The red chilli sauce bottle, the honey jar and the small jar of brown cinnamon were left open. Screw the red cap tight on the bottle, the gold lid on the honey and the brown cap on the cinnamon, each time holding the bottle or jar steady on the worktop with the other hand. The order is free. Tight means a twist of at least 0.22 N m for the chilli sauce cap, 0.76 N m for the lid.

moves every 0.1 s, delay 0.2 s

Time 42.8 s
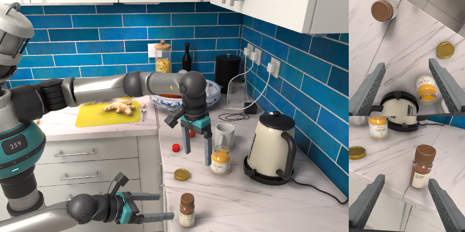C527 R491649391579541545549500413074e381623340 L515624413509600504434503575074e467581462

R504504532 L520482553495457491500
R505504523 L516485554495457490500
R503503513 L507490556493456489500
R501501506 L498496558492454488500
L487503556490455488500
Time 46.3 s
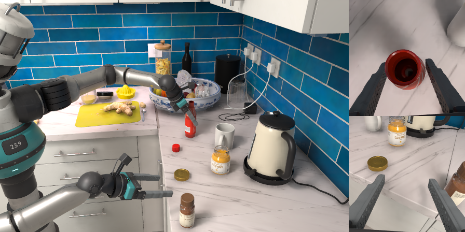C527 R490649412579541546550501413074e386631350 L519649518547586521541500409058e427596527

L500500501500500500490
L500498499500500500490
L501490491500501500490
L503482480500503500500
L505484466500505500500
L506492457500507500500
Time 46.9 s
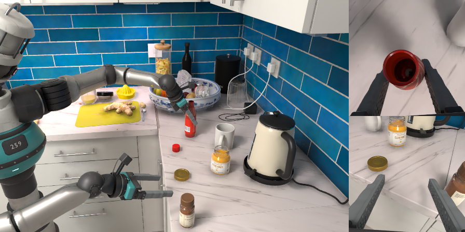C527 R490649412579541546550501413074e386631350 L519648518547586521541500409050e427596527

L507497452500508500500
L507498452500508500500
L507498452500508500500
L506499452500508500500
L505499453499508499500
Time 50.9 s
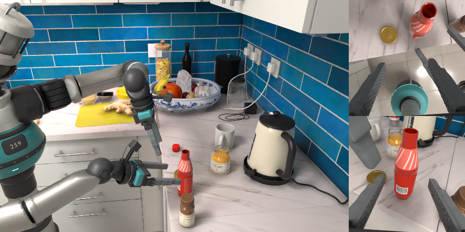C527 R496640416579541546550501413074e393624353 L483627433522598499506497400072e457583499

R500500501 L512523552502454508500
L523523551502452499500
L528523550502452496500
L529523551502452496500
L530523551502452496500
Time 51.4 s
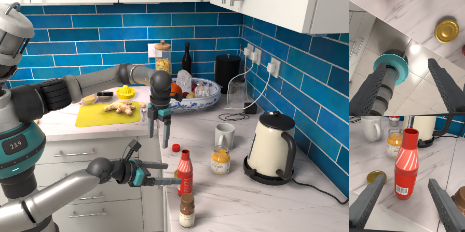C527 R496640416579541546550501413074e393625353 L484638459492600502574507433072e448590512

L527521546501456496500
L522517538500464496500
L515511526500476497500
L507505511500489498500
hold
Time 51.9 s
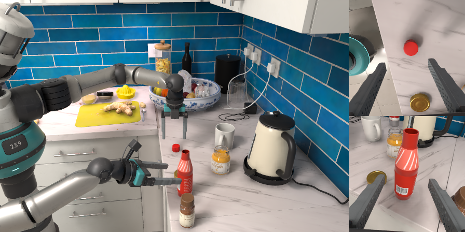C527 R496640416579541546550501413074e393625353 L497649482498600500600502503072e441592518

L500500499
hold
R505507503499500499500 L499507499500501500484
R513518509 L498519497501500500500
R521523515 L498527497501500500500
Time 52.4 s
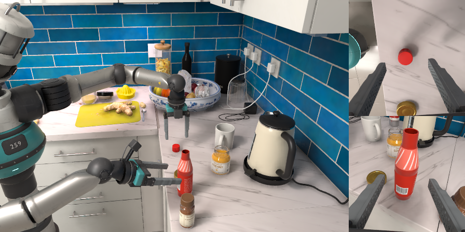C527 R496640416579541546550501413074e393625353 L500651487500600500598500519072e440592519

R525518517500501500500 L499526498
R523511514 L500521499
R518507510 L500516500
R512504506 L500511500
R505502503
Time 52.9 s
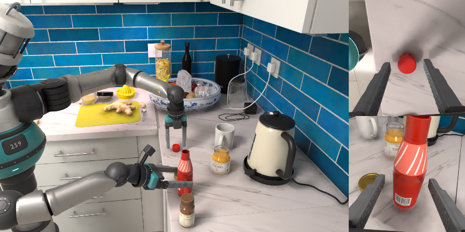C527 R507649423580541545549500413074e399625365 L499663486500600501598500518056e441593518

hold
hold
hold
R500500500500500500460 L500500500500500500460
R500500500500500500460 L500500500500500500460
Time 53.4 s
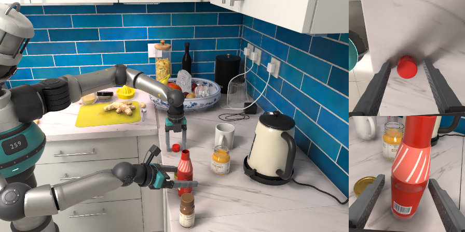C527 R510650425580540545549500413074e401623369 L499666486500600500598500519056e441593518

R500500500500500500460 L500500500500500500460
R500500500500500500460 L500500500500500500460
R500500500500500500460 L500500500500500500463
R500500500500500500490
R500500500500500500490 L500492499
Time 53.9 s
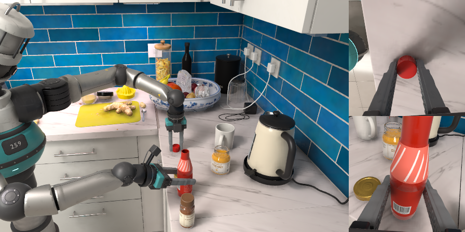C527 R510650425580540545549500413049e401623369 L499666486500600500598500519031e441593518

R500500500500500500490 L500477498
L501464489
L503458474
L504458462
L505460457
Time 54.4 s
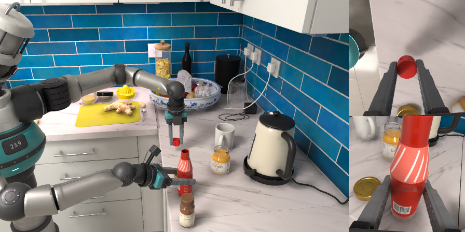C527 R510650424580540545549500413049e401623369 L499657484501600500598499519031e441592518

L505462456
L505463455
L505463454
L505463455500501500500e521484466
L505463455
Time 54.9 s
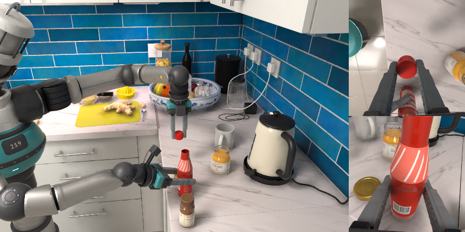C527 R510650425580540545549500413049e401623369 L502633459500600501598499518031e453589506

L505464453
L505473450e515480455
L506483447499500500500e512480453
L506493450e508486457
L505501458
